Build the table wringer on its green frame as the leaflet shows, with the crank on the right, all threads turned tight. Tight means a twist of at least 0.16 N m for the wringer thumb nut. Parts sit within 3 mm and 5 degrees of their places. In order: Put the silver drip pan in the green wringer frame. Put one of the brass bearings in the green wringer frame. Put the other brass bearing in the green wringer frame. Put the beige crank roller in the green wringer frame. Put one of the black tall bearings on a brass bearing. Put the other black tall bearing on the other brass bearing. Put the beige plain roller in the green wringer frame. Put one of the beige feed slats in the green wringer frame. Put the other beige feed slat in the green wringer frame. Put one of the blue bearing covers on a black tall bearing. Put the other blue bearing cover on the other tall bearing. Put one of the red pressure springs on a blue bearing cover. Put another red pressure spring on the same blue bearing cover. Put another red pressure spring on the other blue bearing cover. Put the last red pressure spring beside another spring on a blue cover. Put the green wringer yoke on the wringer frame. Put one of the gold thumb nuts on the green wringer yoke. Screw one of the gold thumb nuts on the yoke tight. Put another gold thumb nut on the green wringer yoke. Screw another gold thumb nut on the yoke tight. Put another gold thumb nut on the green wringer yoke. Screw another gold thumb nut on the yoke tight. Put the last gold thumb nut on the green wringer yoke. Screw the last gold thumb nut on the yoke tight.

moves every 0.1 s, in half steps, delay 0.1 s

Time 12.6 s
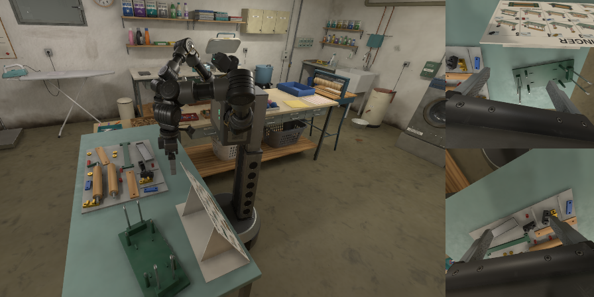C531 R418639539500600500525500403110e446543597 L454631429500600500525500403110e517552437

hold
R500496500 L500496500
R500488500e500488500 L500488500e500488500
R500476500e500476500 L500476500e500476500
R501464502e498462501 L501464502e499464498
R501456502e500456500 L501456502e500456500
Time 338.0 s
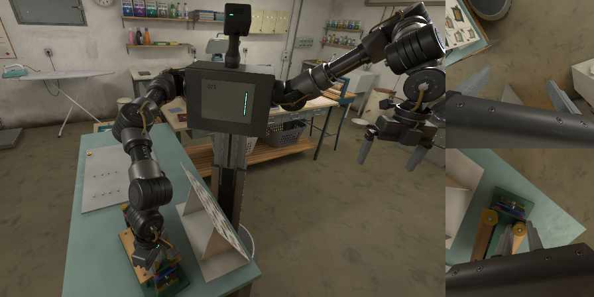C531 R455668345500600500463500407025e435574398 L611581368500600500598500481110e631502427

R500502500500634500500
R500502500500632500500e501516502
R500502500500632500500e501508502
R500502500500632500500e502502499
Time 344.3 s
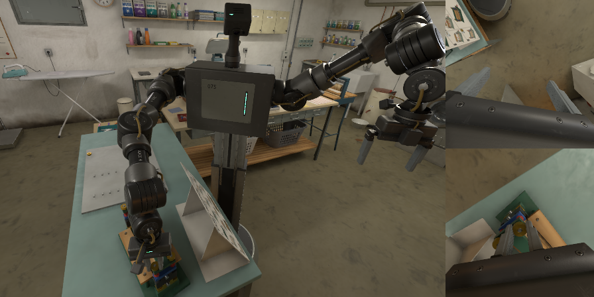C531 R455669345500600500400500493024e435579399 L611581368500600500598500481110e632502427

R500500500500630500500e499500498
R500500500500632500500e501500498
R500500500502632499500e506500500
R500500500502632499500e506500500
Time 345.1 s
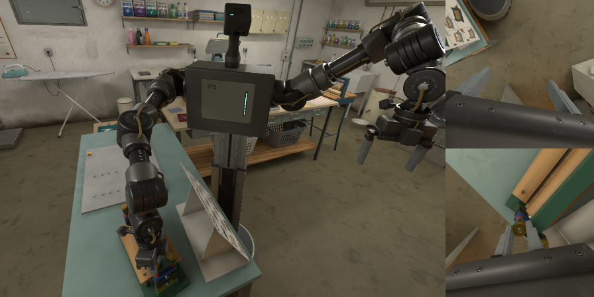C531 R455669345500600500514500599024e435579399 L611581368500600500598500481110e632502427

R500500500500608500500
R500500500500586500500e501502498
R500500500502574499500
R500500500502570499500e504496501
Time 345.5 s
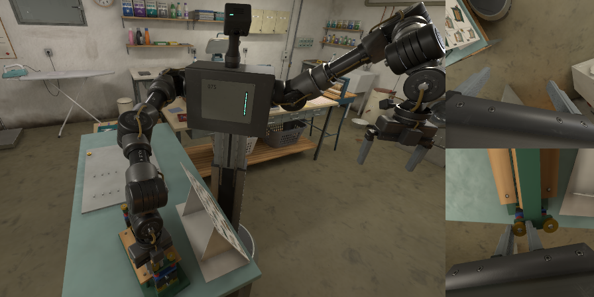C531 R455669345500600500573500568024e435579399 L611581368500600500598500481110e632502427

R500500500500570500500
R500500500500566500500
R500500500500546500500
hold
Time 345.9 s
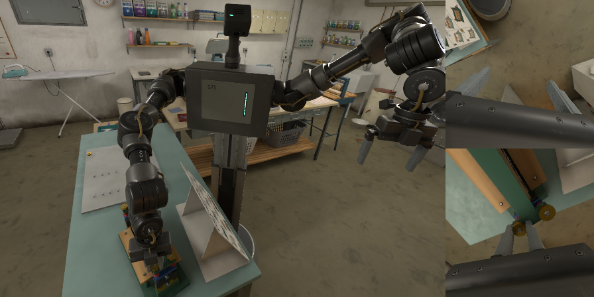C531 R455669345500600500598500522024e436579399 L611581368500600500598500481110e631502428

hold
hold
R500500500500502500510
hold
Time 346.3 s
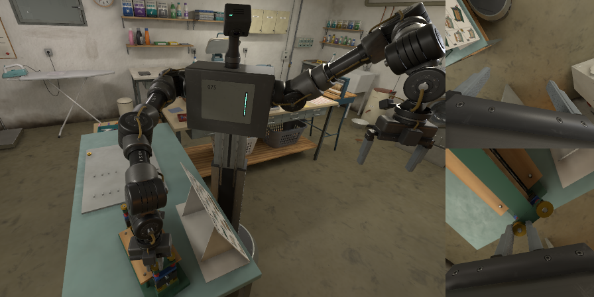C531 R455669345500600500599500514024e436580399 L611581368500600500598500481110e631502428

hold
hold
hold
hold
R495476504e483474499
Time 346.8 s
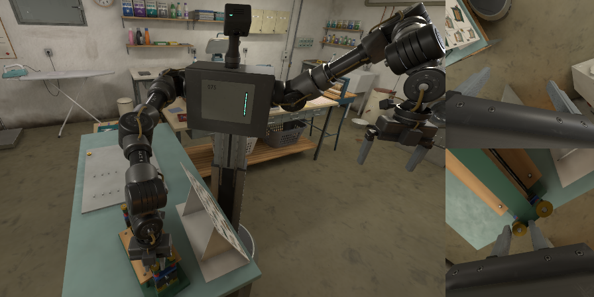C531 R455669345500600500599500513034e436580399 L611581368500600500598500481110e631502428

R488454510e461450501
R473448521500494500500e437438506
R455466538502488499500e419452514
R429486557501482498500e389466527
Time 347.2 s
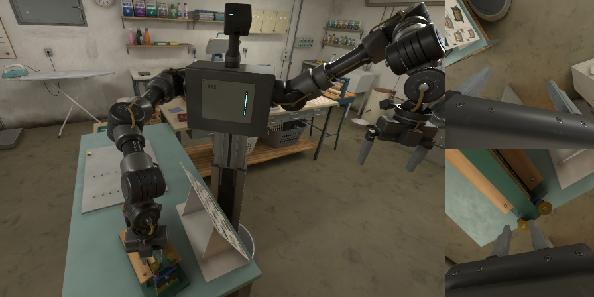C531 R451662348499600500599501515034e429573399 L611582368500600500598500481110e632502427

R408504571499478498500
R394512579500474500500
R390518587502472499500
R390514587502472499500
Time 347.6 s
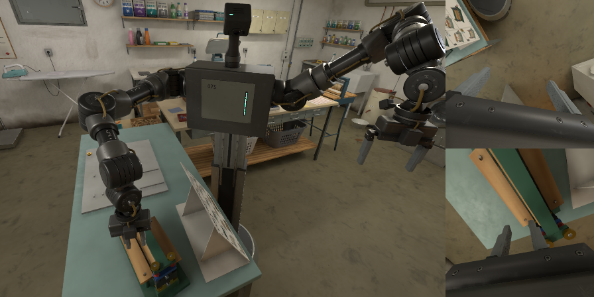C531 R434662362500600500595500531034e406568406 L611581368500600500598500480110e632502427

R393514584500474500500
R396516585500474500500
R393516588500474500500
R395516590502474499500
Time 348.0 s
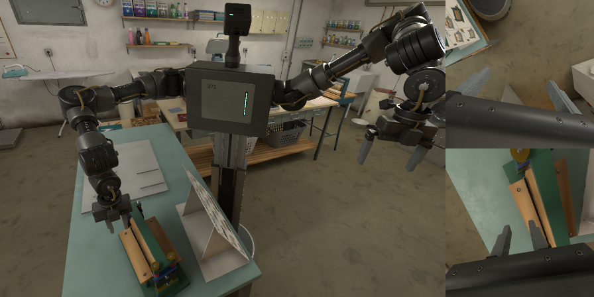C531 R413665378500600500588500548034e384568421 L611582368500600500598500481110e632502427

R396518593502474499500
R401522594500472500500
R403526596500472500500e435504597
R405528595500474500500e442502601
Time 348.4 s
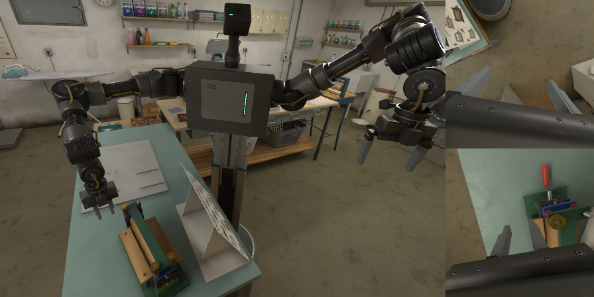C531 R395669394500600500579500561034e367569439 L611581368500600500598500481110e632502427

R407528594500474500500e451502600
R406530599500474500500
R407530601500474500500
R409530602500474500500
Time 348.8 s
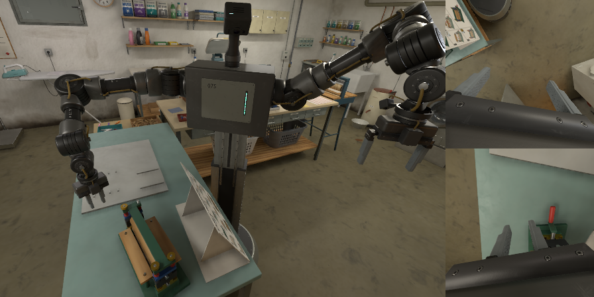C531 R377674413500600500567500575034e357569459 L611581368500600500598500481110e632501427

R411528602500472500500
R412530605501472502500e483516610
R412530605501474502500
R414528605500474500500
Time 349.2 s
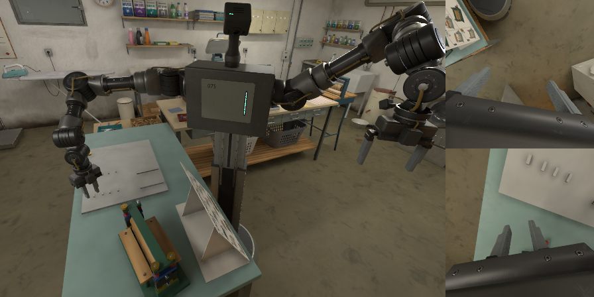C531 R357681436500600500550500587034e352572480 L611582368500600500598500481110e632502427

R414528603500474500500
R417530606498474501500
R419528606498474501500
R420528609500472500500
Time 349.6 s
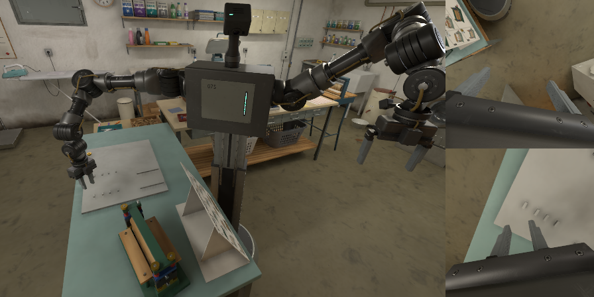C531 R340687457501600500534500594034e351573497 L611581368500600500598500481110e632502427

R420528611500472500500
R423528613501474502500
R425528612499474502500
R425528614499474502500
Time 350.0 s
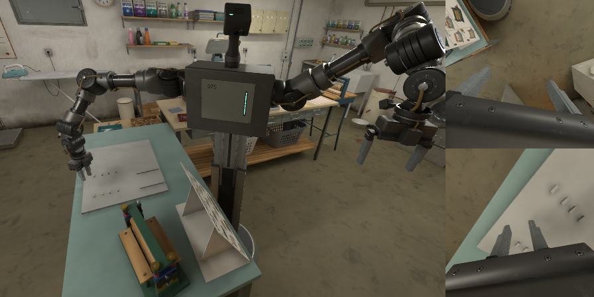C531 R325693479500600500516500599034e352573505 L611581368500600500598500481110e632502427

R425528614500474500500
R428526609500474500500e505536490
R432526602500476500500
R446520585501480502500
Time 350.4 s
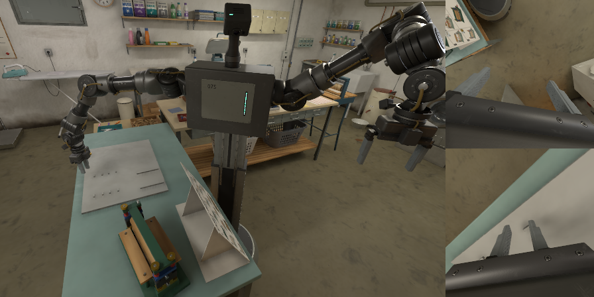C531 R311698500501600500499500600034e352577504 L611581368500600500598500481110e632502427

R463514563501486502500
R482508530499494502500
hold
R500500500500500500500
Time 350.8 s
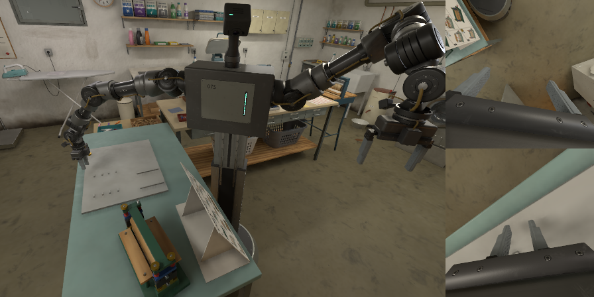C531 R304701511500600500490500600034e354586504 L611581368500600500598500481110e632502427

hold
hold
hold
B499500504
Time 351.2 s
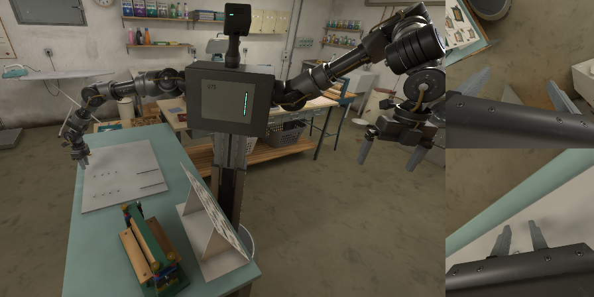C531 R305701511500600500490500600034e354586504 L611581368500600500598500481110e632502427

B497500516
B494500533
R501498498 L505500503 B491500549
R503496497 B488499561
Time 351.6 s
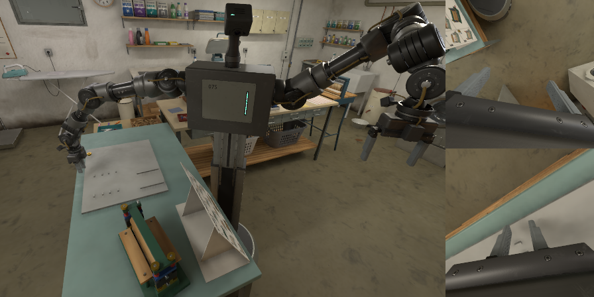C531 R304701500501600500484500599034e354586498 L619581376500600500599500487110e635502434

L506500505 B486499569
R502498499 L504500505 B485499572
R498500501 B486499569
B488499562
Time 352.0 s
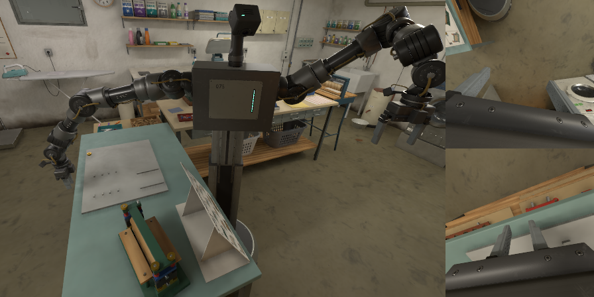C531 R308700468500600500467500595034e357586473 L639582401500600500600500504110e645502464

B490499551
L496500495 B493500537
R498502501 B496500519
R499502502 B499500511
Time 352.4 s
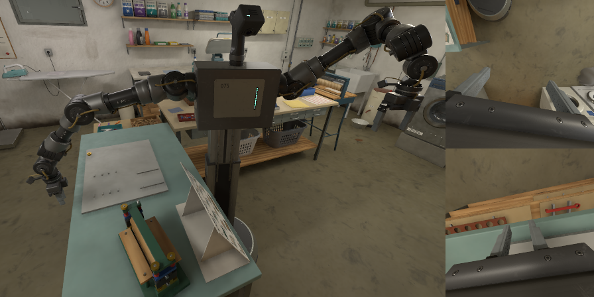C531 R315700440500600500453500588034e363586453 L653581428500600500598500520110e649502489

R499502502 L496500495 B500500520
L499498498 B500500535
R501498498 B500500539
B500500529
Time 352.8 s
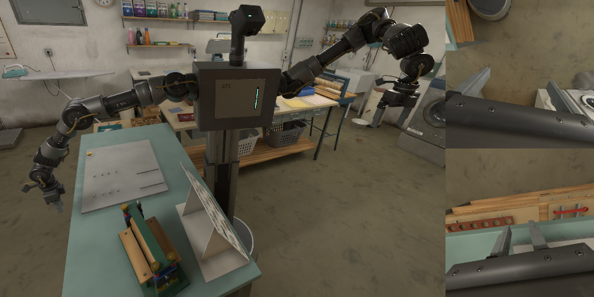C531 R319701430501600500448500585034e367586445 L656581434500600500597500525110e650502497

B498500511
R497500505 L498500499 B490500500
R495504504 B477500498
B465500499
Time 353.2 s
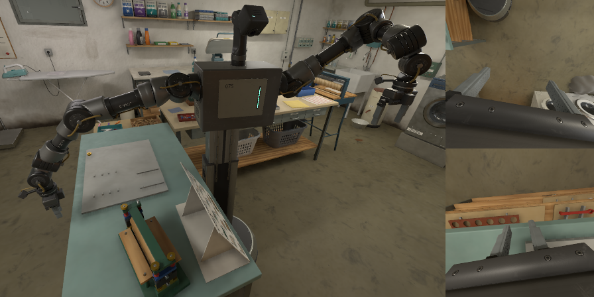C531 R323700422500600501444499583034e370586439 L661582444500600501595500530110e650502506

B454500499
B444500499
B437500500
B434500500
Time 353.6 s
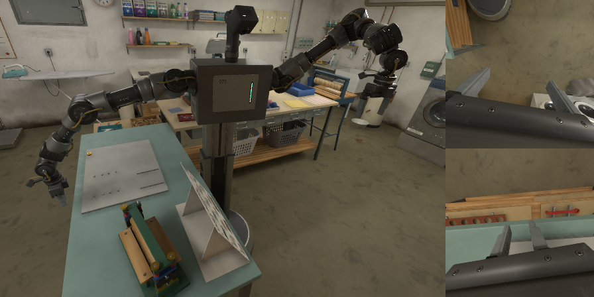C531 R316701442500600500444500583034e364586456 L654581464500600500595500530110e644502522

B433500500
B436500500
B440500500
B448500500
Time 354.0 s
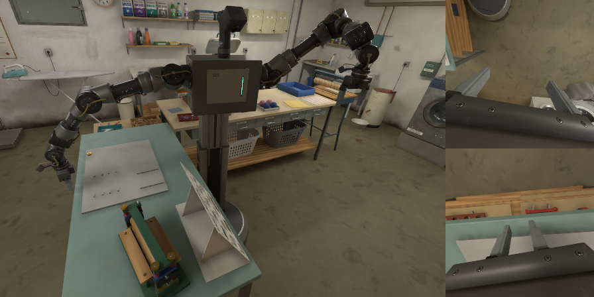C531 R308701469500600500444500583034e356586483 L646581490500600500595500530110e636502549

B456500500
B468500500
B481500500
B494500497
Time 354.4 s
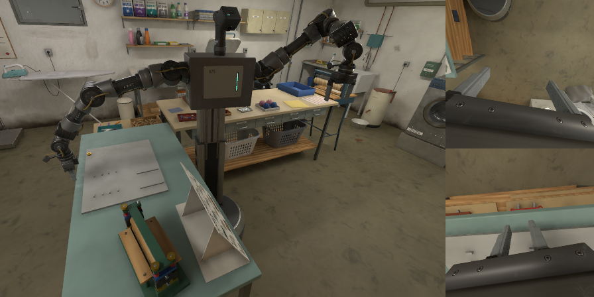C531 R303700485500600500444500583034e351586500 L641581507500600500595500530110e631502567

B500500487
B501500471
R498500501 L500502494 B500500453
R496500507 L494496502 B500500440
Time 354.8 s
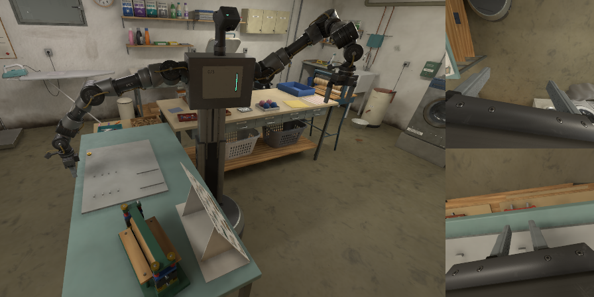C531 R299700495500600501448499586034e348586507 L638582497500600500597500525110e630502563

R495502510 B500500432
B500500430
B500500433
B500500443
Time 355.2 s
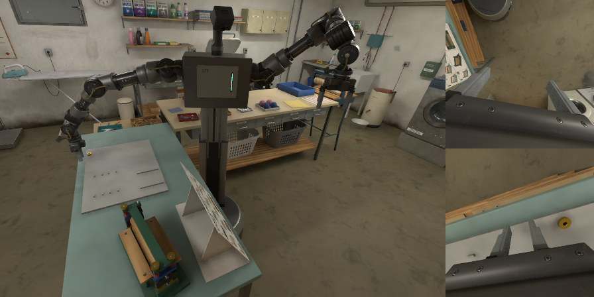C531 R287701536500600500466500594034e338586536 L619581472500600500600500505110e626502537

B500500458
R502498499 B500500474
R501498498 L504500505
R501498496
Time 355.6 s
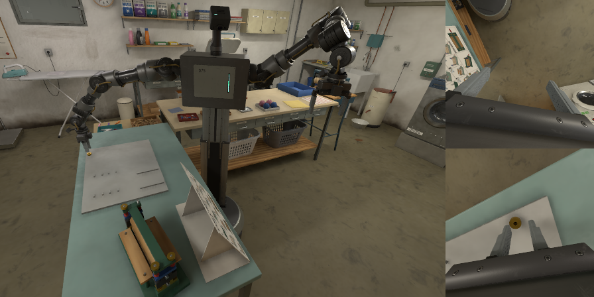C531 R285701557500600500476500597034e335586556 L608581459500600500600500495110e620502520

hold
hold
hold
hold
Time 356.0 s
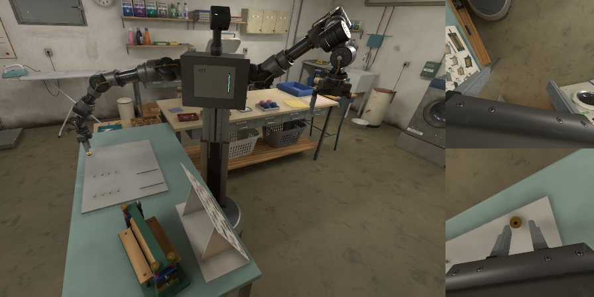C531 R285700557500600500476500597034e335586557 L608582459500600500600500495110e620502520

hold
hold
hold
R504504493
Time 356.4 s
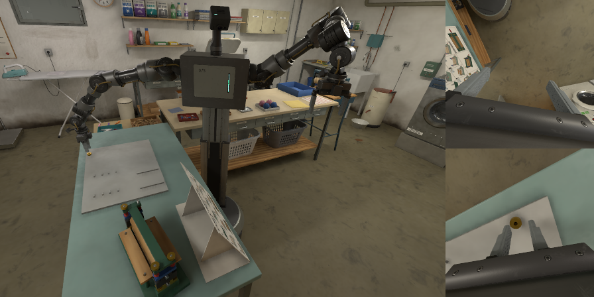C531 R284701557500600500476500597034e335586556 L608581459500600500600500495110e620502520

R506510486500498500500
R506524486
R502532493
R500534500
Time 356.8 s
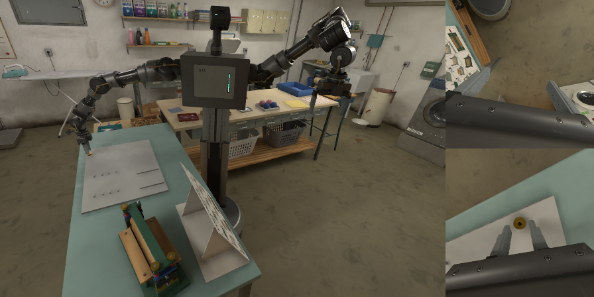C531 R285703555500600500475500597034e335588555 L608581459500600500600500495110e620502520

R501528502
R501516502
hold
R500500500
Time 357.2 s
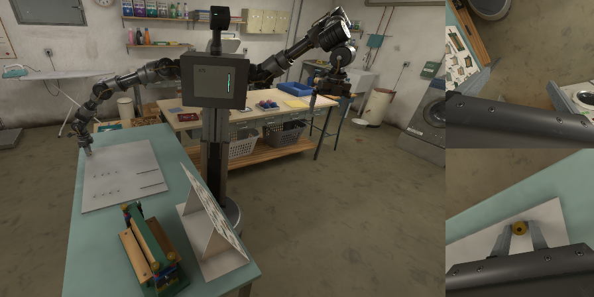C531 R285708555501600500475500597034e337595555 L608581459500600500600500495110e620502520

R502500499500500500478
hold
hold
hold
hold
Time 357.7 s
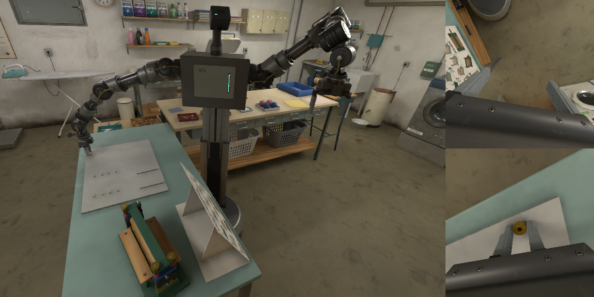C531 R286708555500600500475500597025e337595555 L608581459500600500600500495110e620502520

hold
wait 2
R503476495
R509452487500498500500
R523442472500484500500
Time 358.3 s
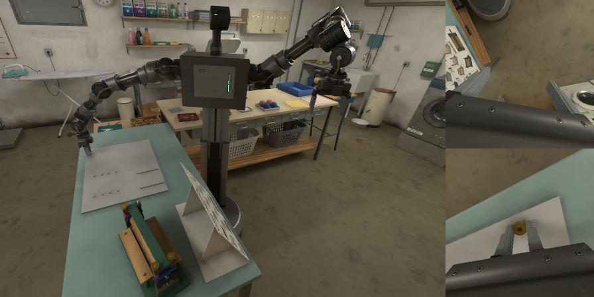C531 R286706554500600500475500597024e337594555 L608581459500600500600500495110e620502520

R546450453500468500500
R569460429500452500500
R584466412501442498500
R591470400501436498500
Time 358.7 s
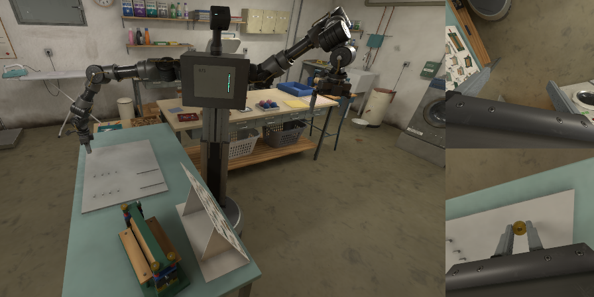C531 R295696544499600500453500588024e333577557 L608581459500600500600500495110e620502520

R592472395501436498500
R592470395500436500500
R591470398500438500500
R593470397499436498500
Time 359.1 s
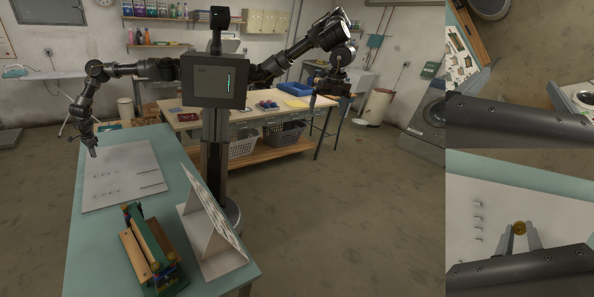C531 R313691524500600500420500560024e333572558 L608581459500600500600500495110e620502520

R593472397499436498500
R593472397499436498500
R591472400500438500500e508518437
R593470397500438500500
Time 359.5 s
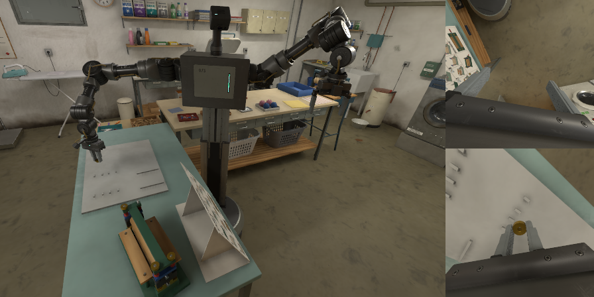C531 R329686506500600500403500526024e333573550 L608581459500600500600500495110e620502520

R591472400500438500500
R593470397500438500500
R593470397500438500500
R593470397500436500500
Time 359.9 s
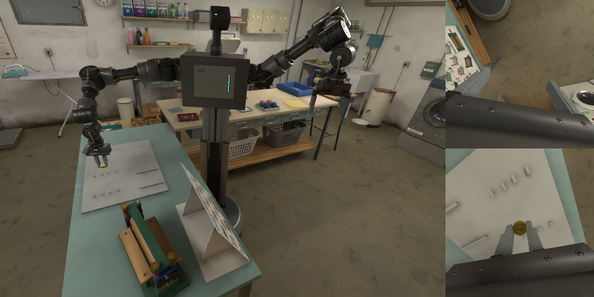C531 R347680486500600500401500483024e336576535 L608581459500600500600500495110e620502520

R591472400499438498500
R593470397499438498500e550490389
R591470400500438500500
R591468398500438500500
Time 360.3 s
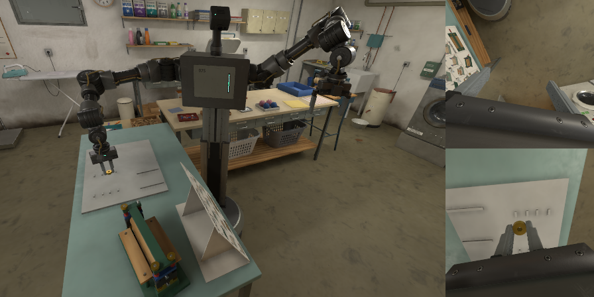C531 R367673463501600500421501439024e343577515 L608581459500600500600500495110e620502520

R593470399500436500500
R593470397500436500500
R593472399498436501500
R593470397498438501500
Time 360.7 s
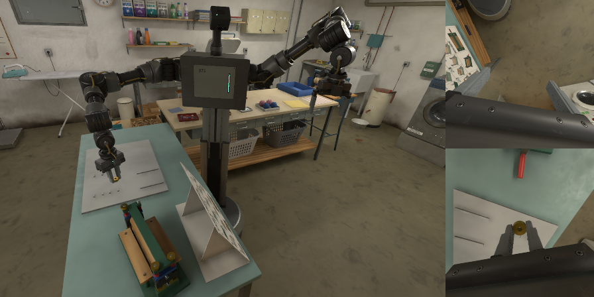C531 R383668446500600501449501414024e358574495 L608581459500600500600500495110e620502520

R593470399498438501500
R590470402500438500500e620472418
R583472408500442500500e624472432
R566476426498454501500
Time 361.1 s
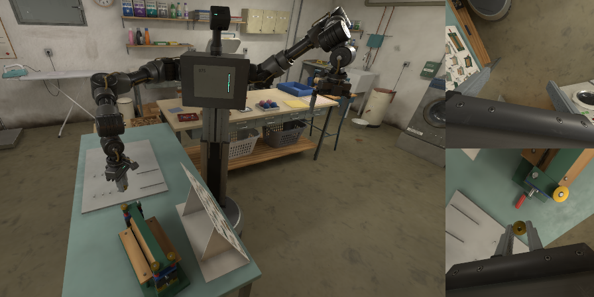C531 R403662423500600501494501400024e379570477 L608581459500600500600500495110e620502520

R547484448498468501500
R522492475498484501500
hold
hold
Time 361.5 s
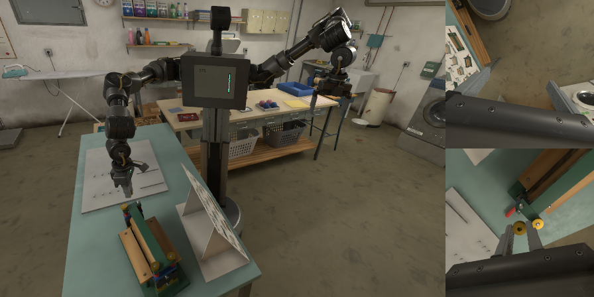C531 R411659414500600500514500401024e395568469 L609582459500600500600500495110e620502520

hold
hold
R522500496
R539500492
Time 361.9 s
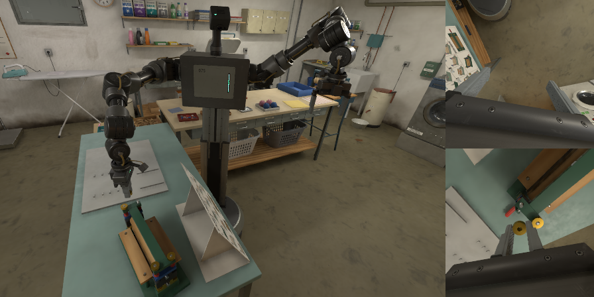C531 R411659414500600500514500401024e395568469 L608581459500600500600500495110e620502520

R544504493
R534512496
R518522499
R508530500
